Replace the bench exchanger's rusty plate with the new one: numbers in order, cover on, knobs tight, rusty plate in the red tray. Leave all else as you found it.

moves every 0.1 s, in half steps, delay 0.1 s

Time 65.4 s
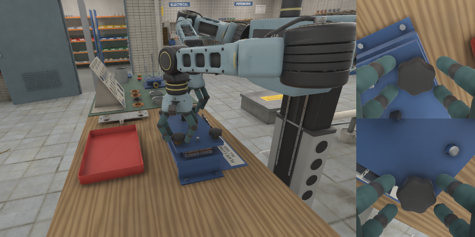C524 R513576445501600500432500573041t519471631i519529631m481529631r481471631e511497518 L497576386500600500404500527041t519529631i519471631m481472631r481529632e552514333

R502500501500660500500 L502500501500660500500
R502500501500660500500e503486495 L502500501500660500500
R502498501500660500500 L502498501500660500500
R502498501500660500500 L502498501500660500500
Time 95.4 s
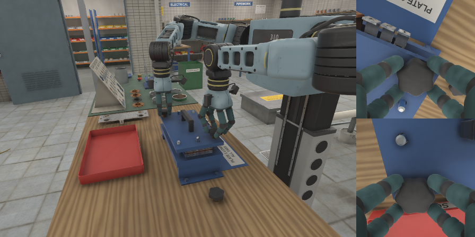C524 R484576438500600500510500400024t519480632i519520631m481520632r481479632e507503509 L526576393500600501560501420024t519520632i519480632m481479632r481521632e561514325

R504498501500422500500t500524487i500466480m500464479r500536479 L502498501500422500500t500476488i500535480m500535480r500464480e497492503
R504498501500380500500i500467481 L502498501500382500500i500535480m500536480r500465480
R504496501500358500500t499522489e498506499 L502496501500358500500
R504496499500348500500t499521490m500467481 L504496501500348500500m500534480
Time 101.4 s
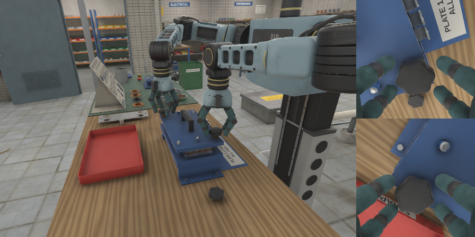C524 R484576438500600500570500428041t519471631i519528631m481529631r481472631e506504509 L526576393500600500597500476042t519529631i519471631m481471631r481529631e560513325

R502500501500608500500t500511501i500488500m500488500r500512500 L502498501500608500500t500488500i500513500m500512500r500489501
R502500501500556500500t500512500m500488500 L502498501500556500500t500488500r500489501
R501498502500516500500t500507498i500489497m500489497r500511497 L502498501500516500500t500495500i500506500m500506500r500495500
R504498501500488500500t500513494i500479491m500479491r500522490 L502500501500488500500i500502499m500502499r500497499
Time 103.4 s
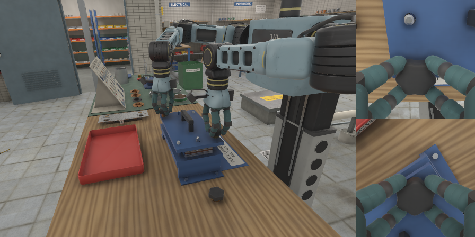C524 R484576438500600500523500597018t520483629i519517630m481517630r481482630e506508510 L526576393500600500468501595018t520517630i519483631m481483631r481518630e560513325

R504494499498342499500 L502496501500342500500e497496503
R504494499498342499500 L502496501500342500500
R504494499498344499500e500502500 L502496501500344500500
R504494499499344502500 L502496501500344500500
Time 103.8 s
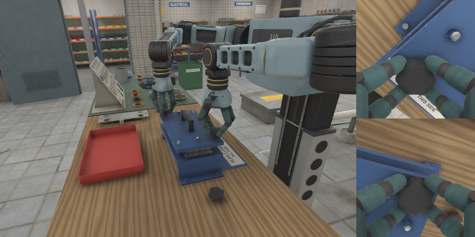C524 R483576438500600500440500580018t520483629i519517630m481517630r481482630e506509510 L526576393501600500407501537018t520517630i519483631m481483631r481518630e560513325

R504494499499344502500 L502496501500344500500
R504494499500344500500 L502496501500344500500
R504494499500344500500 L502496501500344500500e500498500
R504494499500344500500 L502496499498344499500
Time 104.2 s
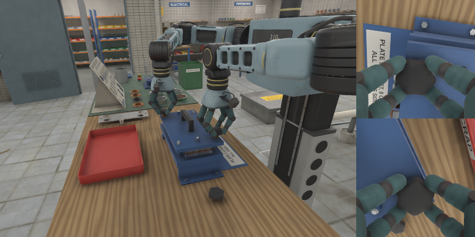C524 R483576438500600500400500506018t520483629i519517630m481517630r481482630e506510510 L526576393501600500412501453018t520517630i519483631m481483631r481518630e560514325

R504494499498344499500 L502496499498342499500
R504496499500350500500t499514494i501474486m501474486r501527486 L502496499498350499500t499482492i501529485m501529485r501472486
R504496499500384500500t500505499i500491497m500490497r500510497 L504496499499384502500t500494498i500511497m500510497r500490497
R504496499500424500500t500499500i500501500m500501500r500499500 L504498499499424502500t500501500i500499500m500499500r500501500e499496502
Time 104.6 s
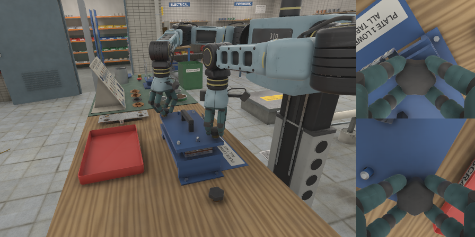C524 R483576438500600500430500428018t520483629i519517630m481517630r481482630e506511511 L526576393501600500479501402018t520517630i519483631m481483631r481518630e560514325

R504496501500460500500t500497500i500503500m500503500r500497500e501494498 Lt500503500i500497500m500497500r500503500
Rt500495500i500505500m500505500r500496500 L504498501500482500500t500505500i500495500m500496500r500505500
Rt499491501i500509500m500509500r500492500 Lt499510501i500490500m500490500r500509500
Rt499490501i500510500m500510500r500491500 Lt499510501i500489500m500489500r500510500
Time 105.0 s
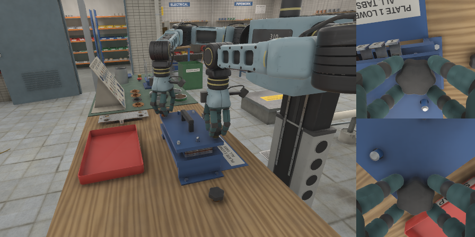C524 R484576438500600500458500409025t520480630i519521630m481521630r481478631e506510511 L526576393500600500512500401025t520521630i519479631m481479631r481521631e560513325

Rt499494501i500506500r500495500 Lt499505501i500494500m500493500r500507500
Rm500503500 Lm500498500r500502500
R502500501500528500500 L500500500500528500500i500501500
R502498501500574500500t500501500m500499500 L502500501500576500500
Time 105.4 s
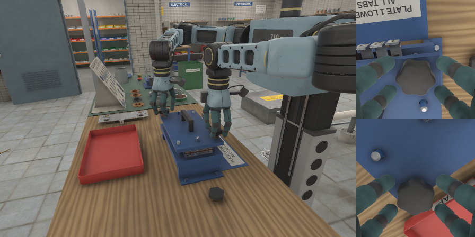C524 R484576438500600500458500409041t519471631i519529630m481530631r481471631e506510511 L526575393500600500513500401042t519529631i519470631m481470631r481530631e560513325

R502498501500618500500 L502498501500618500500
R502498501500644500500 L502498501500644500500
R502498501500654500500 L502498501500654500500e497494503
R502500501500658500500 L502500501500660500500
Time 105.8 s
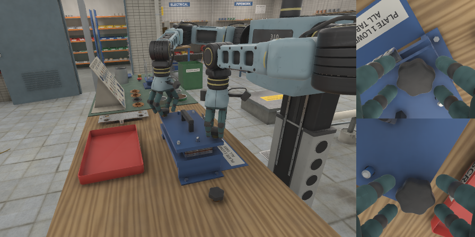C524 R484575438500600500419500442041t519472631i519529630m481529631r481471631e506510510 L526575393500600500462501408041t519528631i519471631m481471631r481529631e560514325

R502498501500660500500e501492498 L502498501500660500500
R502498501500660500500 L502498501500660500500
R504498501500660500500 L502498501499660502500
R504498501500660500500 L502500501499660502500
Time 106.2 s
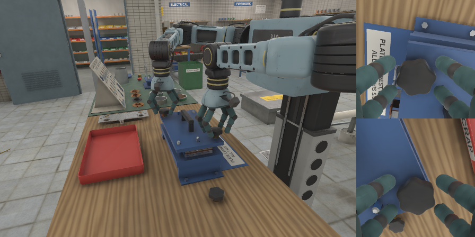C524 R484576438500600500403500526041t519472631i519529630m481529631r481471631e506509510 L526575393501600500404501472041t519528631i519471631m481471631r481529631e560513325

R502500501500660500500 L502500501500660500500
R502500501500660500500e501490498 L502500501500660500500e497498503
R502500501500660500500 L502498501500660500500
R502498501500660500500 L502498501500660500500
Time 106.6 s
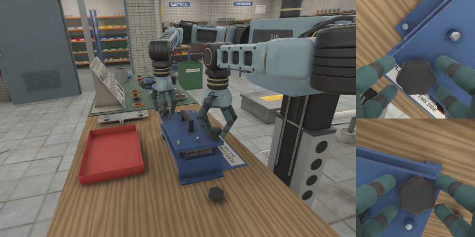C524 R484576438501600500460500592041t519472631i519529630m481529631r481471631e506509510 L526576393501600500418501557041t519528631i519471631m481471631r481529631e560514325

R502498501500660500500 L504500501500660500500
R502498501502660501500 L504500501500660500500
R502498501502660501500 L502500501502660501500e502496499
R502498501502660501500e501488496 L502498501502660501500
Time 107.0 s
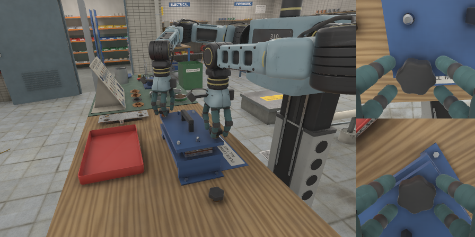C524 R484576438500600500546500589041t519472631i519529630m481529631r481471631e506507510 L526576393500600499493501600041t519528631i519471631m481471631r481529631e560514325

R504498501500660500500 L502498501502660501500
R504498501500660500500 L502498501500662500500
R501500502500660500500 L502498501500662500500
R501500502500660500500e500488492 L502500501500660500500
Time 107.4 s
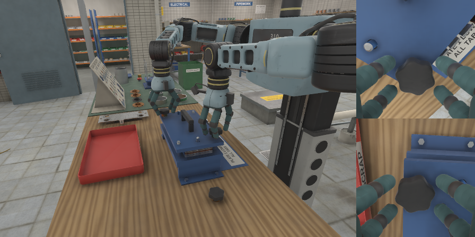C524 R484575438500600500598500520041t519472631i519529630m481529631r481471631e506506510 L526575393500600500573500568041t519528631i519471631m481471631r481529631e560513325

R502500501500660500500 L502500501500660500500
R502498501500660500500 L502500501500660500500e500494500
R502498501500660500500 L502498501500660500500
R502498501500660500500 L502498501500660500500
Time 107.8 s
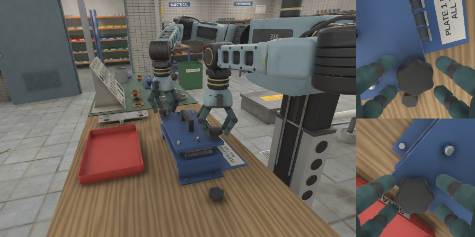C524 R484576438500600500577500436041t519472631i519529630m481529631r481471631e506504509 L526576393500600500599500486041t519528631i519471631m481471631r481529631e560513325

R502498501500632500500t500511500i500489500m500489500r500511500 L502498501500632500500t500488500i500513500m500512500r500488500
R502498501500582500500 L502500501500582500500
R502498501500534500500t500510500i500489500m500489500r500511500 L502500501500534500500t500494500i500508500m500511500r500489500
R502498501500504500500t500503498i500494498m500494498r500506498 L502500501500504500500t500498499i500501499m500503499r500495500
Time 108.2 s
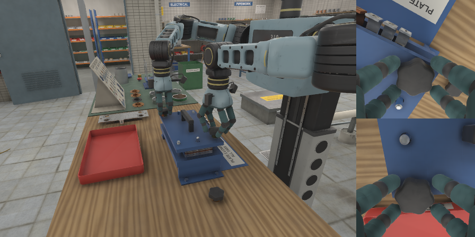C524 R484575438500600500513500401027t519479631i519522631m481523631r481478631e507503509 L526575393500600500563500422026t519520632i519479632m481478632r481522631e561513325

R502500501500468500500t500512495i500482493m500480492r500520492 L502500501500468500500t500490496i500516494m500514494r500487495
R502500501500422500500t500521489i500469483m500468482r500533482e499502498 L502500501500420500500t500482493i500526489m500524489r500477490
R502498501500380500500t500522489i500468482m500466481r500535480 L502498501500380500500t500481492i500528487m500527488r500475488
R502496501500356500500m500468482 L502498501500358500500t500480491i500530485m500529486r500473486
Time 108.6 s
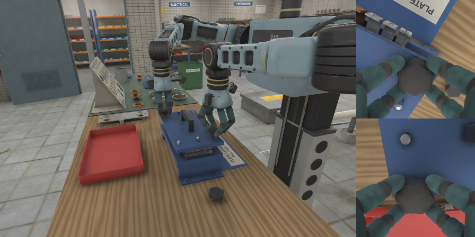C524 R484576438500600500524500403019t519482629i519518630m481518630r481481630e507503509 L526576393500600500571500430020t519518631i519481631m481481631r481519631e560514325

R504496501500348500500t499520491r500533481 L502498501500348500500t499479490i500532483m500531484r500470484e500494500
R502496499500346500500t499519491 L502496501500346500500t499477489i500535480m500533481r500467482
R502496499500344500500e498508499 L504496501500344500500t499476489i500536479m500535480r500466481
R502496499500344500500 L502496501500344500500
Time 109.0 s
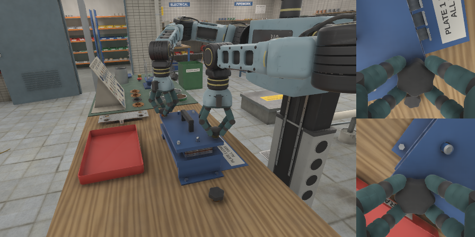C524 R484576438500600500587500451017t520483629i519517629m481518629r481481630e506505509 L526576393500600500600500504018t519517630i519482631m481482631r481518630e560513325

R502496499500344500500 L502496501499344502500
R502496499500344500500 L502496501499344502500
R502496499499344502500 L502496501500344500500t499477489i500535480m500534481r500467481
R502496499499344502500e499506502 L502496501500344500500
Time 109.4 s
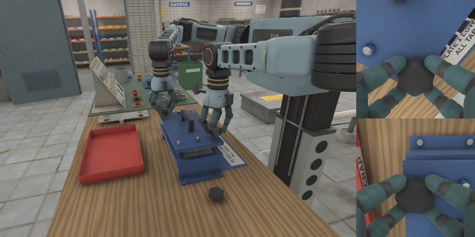C524 R484576438501600500594499535017t520483629i519517629m481518629r481482630e506506510 L526576393500600500562500578018t520517630i519482631m481482631r481518630e560513325

R504496499500344500500 L502496501500344500500t499478490i500534481m500533482r500468482
R504496499500344500500 L502496501500344500500
R504496499500342500500 L502496501500342500500e497496503
R504496499498342499500 L502496501500342500500
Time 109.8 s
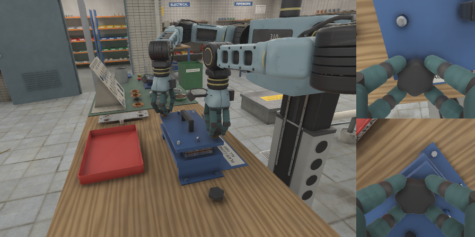C524 R484576438500600501534499594017t520483629i519517629m481518629r481482630e506508510 L526576393500600500480500598018t520517630i519482631m481482631r481518630e560514325

R504496499498344499500e500502500 L504496501500344500500
R504496499500344500500 L504496501500344500500
R504496499500344500500 L504496501500344500500
R504496499500344500500 L504496501500344500500e500498500
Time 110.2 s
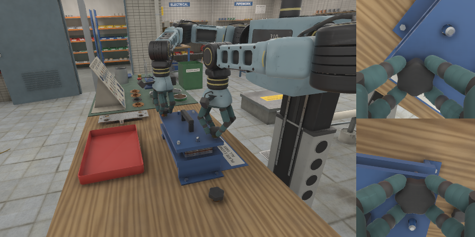C524 R483576438500600500450500587017t520483629i519517629m481518629r481482630e506508510 L526575393500600500412500548018t520517630i519482631m481482631r481518630e560513325

R504496499498344499500 L504496501500344500500
R504496499498344499500t498518492i501469482m501469482r501533481 L504496501500344500500
R504496499498342499500e499504498 L502496501500344500500
R504496499500342500500 L502496501500344500500
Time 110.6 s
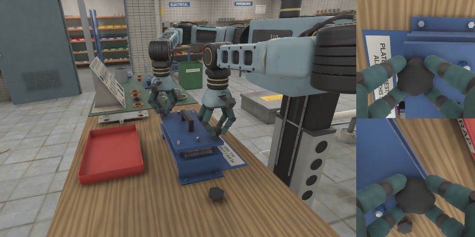C524 R483576438500600500402500518017t520483629i519517629m481518629r481482630e506510510 L526575393500600500407500464018t520517630i519482631m481482631r481518630e560513325

R504496499500344500500 L504496501500344500500
R504496501500344500500 L504496501500342500500e500496500
R504496501500366500500t500510497i501483493m501483493r501518493 L504496501500364500500t499489496i500518493m500518493r500483493
R504496501500404500500t500501500i500501500m500501500r500501500 L502496501500404500500t500499500i500499500m500499500r500499500
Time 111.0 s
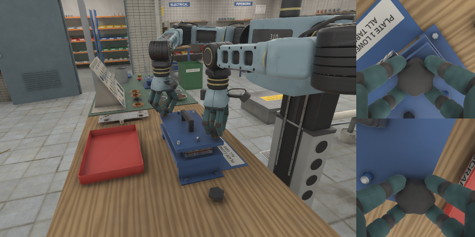C524 R484576438500600500423500436018t519483629i519517629m481518629r481482630e506510511 L526575393500600500468500405018t520517630i519482631m481482631r481518630e560513325

R504496501500444500500t500498500i500502500m500502500r500498500 L502498501500444500500t500502500i500498500m500498500r500502500
Rt500496500i500504500m500504500r500496500 Lt500504500i500496500m500496500r500504500
Rt499493500i500507500m500506500r500493500 Lt500509500i500491500m500492500r500509500
Rt499491501i500509501m500508501r500492500 Lt499510500i500490500m500490500r500510500
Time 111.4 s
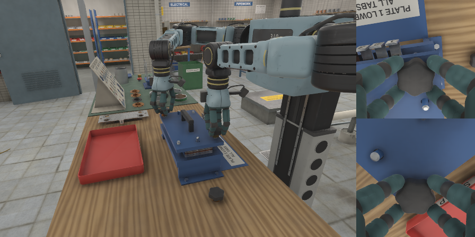C524 R484575438500600500457500410023t519481629i519520630m481521630r481479630e506511511 L526575393500600501510501401024t520520631i519479631m481479631r481520631e560513325

Ri500507501m500508501 Lm500493500
Rt500496501i500504501m500504501r500497500 Lt499503500i500497500m500497500r500503500
R502500501500508500500r500499501 L502498501500508500500
R502500501500544500500 L502498501500544500500i500501500r500499500
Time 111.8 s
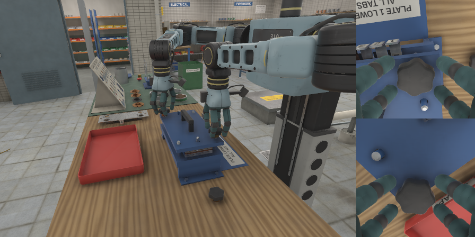C524 R484575438500600500458500409039t519472630i519528631m481529631r481471630e506511511 L526575393500600501511501401043t519529631i519470631m481471631r481529631e560513325

R502500501500588500500 L504498501500584500500
R502498501500622500500e501492498 L504498501500616500500
R502498501500638500500 L502500501500630500500
R502498501500644500500 L502500501500636500500e497494503
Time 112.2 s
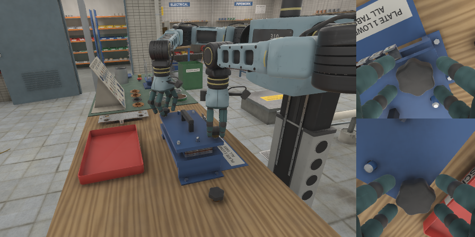C524 R484575438500600500427500431040t519472631i519528631m481529631r481471631e506511510 L526575393500600501475501403042t519529631i519471631m481471631r481529631e560513325

R502498501500646500500 L502500501500638500500
R502500501500646500500 L502498501500638500500
R502498501500646500500 L502498501499638502500
R502498501500646500500e501490498 L502498501499638502500
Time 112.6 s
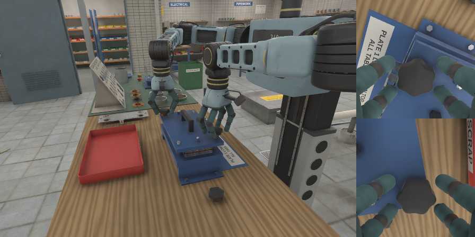C524 R484575438500600500400500505040t519472631i519528631m481529631r481471631e506510510 L526575393501600500415501447042t519529631i519471631m481471631r481529631e560513325

R504498501499646502500 L502498501500638500500
R504498501499646502500 L502498501500638500500
R504500501500644500500 L502500501500638500500
R501500502500646500500 L501500502500638500500e498496501
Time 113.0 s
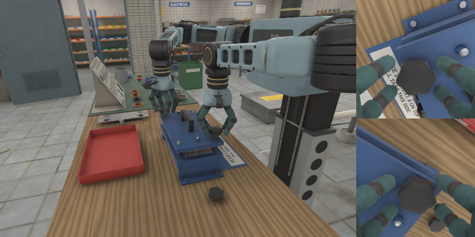C524 R484575438500600500435500576040t519472631i519528631m481529631r481471631e506508510 L526575393501600500402501521042t519529631i519471631m481471631r481529631e560513325

R501500502500646500500 L502500501500630500500t500495500i500506500m500506500r500494500
R502498501500646500500 L502498501500592500500t500489500i500512500m500512500r500488500
R502498501500638500500t500505501i500494500m500494500r500506500e500490494 Lt500489500i500512500m500512500r500488500
R502498501500598500500t500511501i500488500m500488500r500512500 L504498501500514500500t500497500i500506499m500505499r500495499
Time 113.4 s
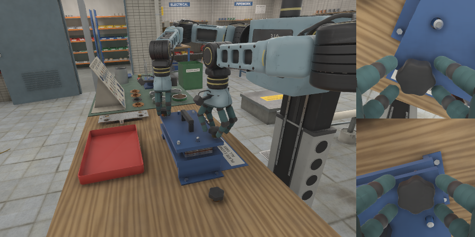C524 R484575438500600500510500599040t519472631i519528631m481529631r481471631e506508510 L526575393500600499439501579033t519524631i519475631m481475631r481524631e560513325

R502498501500550500500t500511500m500488500r500512500 L504500501500488500500t500491497i500516494m500516494r500483494
R502500501500514500500t500506498i500490497m500490497r500511497 L502500501500450500500t500482492i500529485m500528486r500471485
R502498501500488500500t500513494i500478491m500479491r500521491 L502498501499410502500t500484493i500525488m500525488r500474488
R504498501500448500500t500517492i500473487m500474487r500526487 L502496501499382502500m500523489
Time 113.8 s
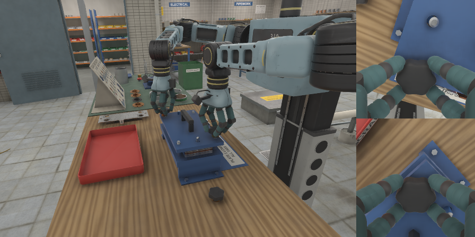C524 R484575438500600500549500587024t519480631i519521631m481520631r481481631e506507510 L526575393501600499438501579021t519519630i519482631m481482630r481519630e560513325

R502496501500410500500m500476489 L502496501499368502500t499485493i500525487m500525488r500474487
R502496501500380500500t499515494 L502494501500364500500t499482492i500529484m500528485r500471484e500496500
R502494499500366500500t499515494i500473487m500475488r500526487 L502494501500362500500t499480491i500532482m500531483r500467482
R502494499499362502500t499518492i500470484m500472485r500529484 L502494501500362500500t500479490i500533480m500533481r500466480
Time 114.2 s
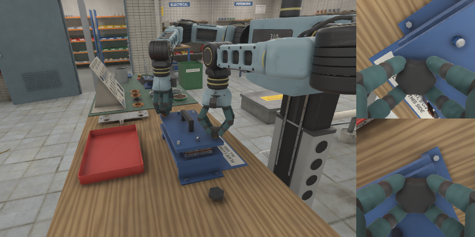C524 R484575438500600500512500599020t519482629i519519630m481517630r481483630e506508510 L526575393501600500402501522019t519518629i519483630m481483630r481518630e560514325

R502494499499360502500t499520491i500466481m500469483r500532482 L502494501500362500500
R502494499500360500500t499521490i500465479m500467481r500533480e500502500 L502494501499362502500
R502492499500360500500i500465480 L502492501499362502500e500496500
R502492499498360499500 L502492499500362500500e499490504
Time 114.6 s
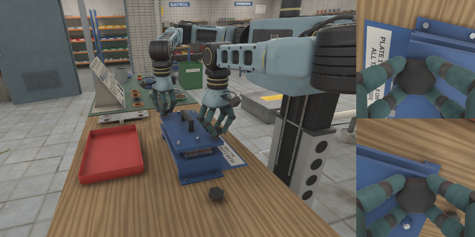C524 R484575438500600501439500579020t519483629i519518630m481517630r481483630e506509510 L526575393501600500415501448019t520517629i519483630m481483630r481518630e560514325

R502492499498360499500 L502492499500364500500
R502492499498360499500 L502492499500364500500
R502492499500360500500 L502492499498370499500
R504490499500360500500e499502498 L504492499498404499500
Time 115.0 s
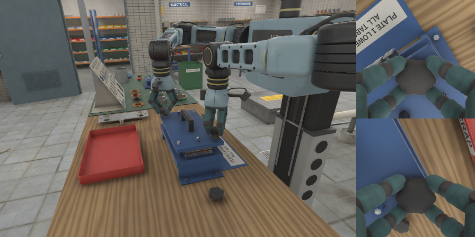C524 R484575438500600500401500514019t519482629i519518630m481517630r481483630e506510511 L526575393500600501474501403019t520517629i519483630m481483630r481518630e561513325

R504490499500366500500e500498500 L504496499
R504490499500402500500 L504500499500478500500
R504496499 Lt499483492i501530483m501529484r501469483
R502500501500478500500 L502500501t499488495i501523489m501522489r501476489
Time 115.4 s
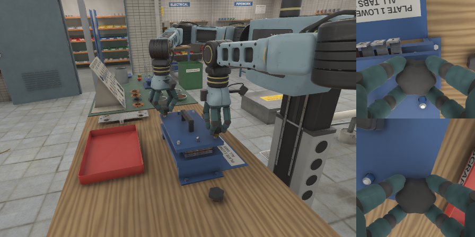C524 R484574438500600500417500445019t519483629i519518630m481517630r481483630e506510511 L526574393500600500515500401018t520517629i519483630m481483630r481518630e560512325

Rt499518493i500468483m500471484r500530484 Li501523489m501522489
Rt499513495i500475488m500478489r500523489 Li501523489m501523489
Li501523489m501523489r501476488
R501488504500504500500 L504488499500504500500
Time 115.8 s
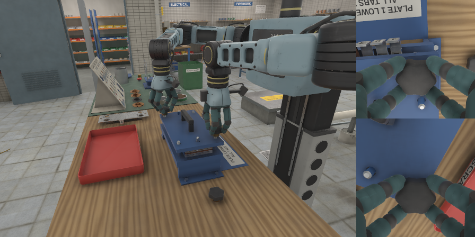C524 R484574438500600500423500437020t519482629i519518630m481517630r481483630e506510510 L526574393500600500516500401019t520518629i519483630m481483630r481518630e560512325

R499470510500510500500 L506470493500510500500
R494462530500534500500 L511462472500534500500
R488470561500570500500 L523470442500568500500
R483484591500602500500 L532484415500602500500t499486495i501525488m501524488r501474487
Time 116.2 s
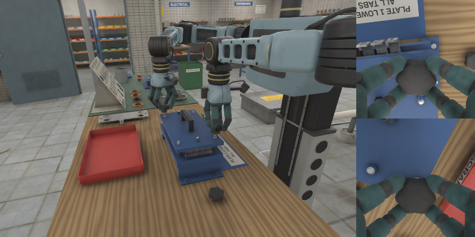C524 R483571439500600500419500442020t519482629i519518630m481517630r481483630e506509512 L527571391500600500510500401019t520518629i519483630m481483630r481518630e562511324

R478494608500622500500t499515494i500473486m500476488r500525487 L539492399500622500500t499483493i501528485m501528485r501470484
R477500612500632500500t499517493i500470484m500472485r500529485e537498580 L542500395500632500500t499481492i501532483m501531483r501467482
R478508608500634500500t499519492i500467481m500469483r500532482 L539508399500636500500t499480491i501533481m501532481r501466480
R482522594500636500500t499521491i500465479m500468481r500533480 L536524410500636500500i501533481m501532481r501466480
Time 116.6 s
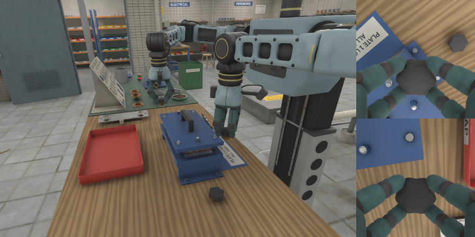C524 R480569455500600500400500499020t519482629i519518630m481517630r481483630e511508525 L532569377500600501451501413019t519518629i519483630m481483630r481518630e578513315

R484540576502636501500 L529542427498636501500i501533481m501532481r501466480
R490560555502636501500 L522562446498638501500
R493580535502636501500 L513580464498638501500
R497596520500636500500e498528499 L509594482498638499500e504520499
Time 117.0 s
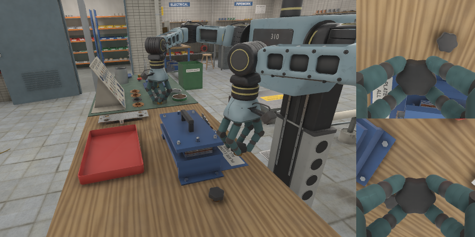C524 R477575468500600500427500568019t519482629i519518630m481517630r481483630e516511533 L536575364500600501405500470019t519518629i519483630m481483630r481518630e592516311

R499606510500636500500e492530492 L506604493499636502500e491518502
R501606504499630502500e489530487 L505606497499630502500
R503598503500620500500 L504600499499620502500
R504584501499594502500 L504586501499594502500
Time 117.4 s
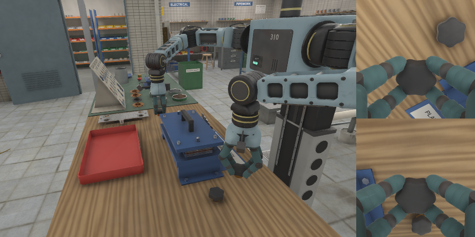C524 R476591470500600500493500600019t519482629i519518630m481517630r481483630e515515533 L537591361501600500410500544019t519518629i519483630m481483630r481518630e593519311

R504570501499558502500 L504568501499560502500i501533481m501532481r501466480
R504548501499528502500 L504548501i501533481m501532481r501466480
R502528501 L504528501i501533481m501532481r501466480
Rt500510497i500481492m500483493r500518493 Lt499490496i501518492m501517492r501481492
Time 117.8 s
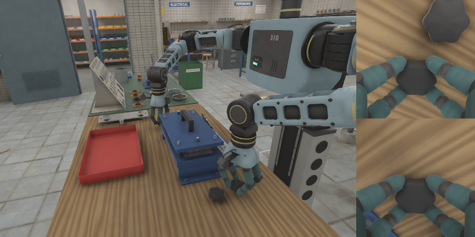C524 R476604470500600500534500594019t519482629i519518630m481517630r481483630e514520531 L537604361500600500436500576019t519518629i519483630m481483630r481518630e590523312

Rt500499500i500499500m500499500r500499500 Lt500501500i500501500m500499500r500501500
R502500501500500500500t500498500i500502500m500502500r500498500 Lt500502500i500498500m500498500r500502500
Rt500496500i500504500m500504500r500496500 Lt500504500i500496500m500496500r500504500
R502500501t499492500i500509500m500510500r500491500 Lt500509500i500490500m500490500r500508500
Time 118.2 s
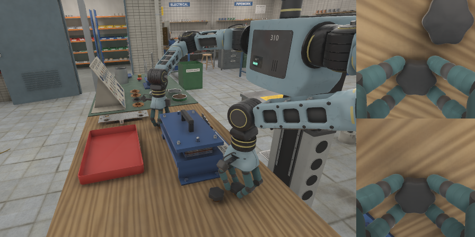C524 R476605470500600500535500594023t519480630i519520630m481518630r481480630e514521530 L537605361500600500437500577022t520520629i519481630m481481630r481520630e590523312

Rt499489501i500511501m500512501r500489501 Lt499511501i500488500m500488500r500510500
Rt499492501 Lt499508502m500491501r500508501
Rt500497501i500504501m500505501r500496501 Lt499503502i500496501m500496501r500504501
Ri500501500r500499500 Lt500500501
